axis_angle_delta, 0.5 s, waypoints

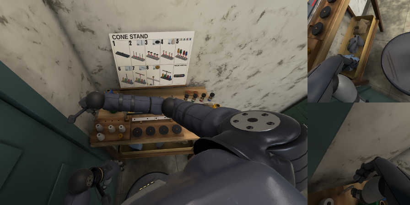R 587 58 133, 13 5 -99, 92 36 14, 18, tips 15 30 125, 24 64 126, 6 63 125, -10 40 66, -22 39 60. L 267 97 -22, -13 25 -96, -34 90 28, 96, tips 15 12 123, 21 -106 124, 4 -106 125, -13 -107 122, -28 -104 102. Base. Head -33 52. Camera 113 -40 660, 52 -33 -79, -54 -84 0

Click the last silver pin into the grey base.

right position: 0.1 -0.1 -3.9; gripper: 1.8; thumb: 0.0 0.0 0.0; index: 0.0 0.0 0.0; middle: 0.0 0.0 0.0; ring: 0.0 0.0 0.0; little: 0.0 0.0 0.0
left position: 0.0 0.0 0.0
base: 0.0 0.0 0.0
head: 0.2 0.0
